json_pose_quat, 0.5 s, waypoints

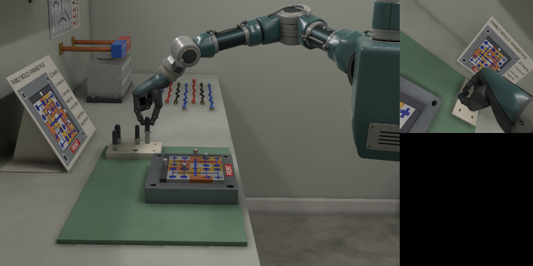R 649 -249 989, 1 0 -100, 97 26 1, 3, tips 15 33 124, 16 57 125, 7 45 62, -10 42 56, -22 42 51. Base. Camera 162 1100 1382, 23 -93 -29, -97 -25 2
{"arm": {"position": [0.649, -0.249, 0.989], "rotation": [0.003, 0.608, 0.794, 0.005], "gripper": 0.003, "thumb": [0.015, 0.033, 0.124], "index": [0.016, 0.057, 0.125], "middle": [0.007, 0.045, 0.062], "ring": [-0.010, 0.042, 0.056], "little": [-0.022, 0.042, 0.051]}, "base": [0.000, 0.000, 0.000]}

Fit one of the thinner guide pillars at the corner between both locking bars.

{"arm": {"position": [0.604, -0.212, 0.979], "rotation": [0.001, 0.608, 0.794, 0.004], "gripper": 0.000, "thumb": [0.016, 0.044, 0.121], "index": [0.018, 0.047, 0.122], "ring": [-0.010, 0.042, 0.057], "little": [-0.021, 0.042, 0.051]}}
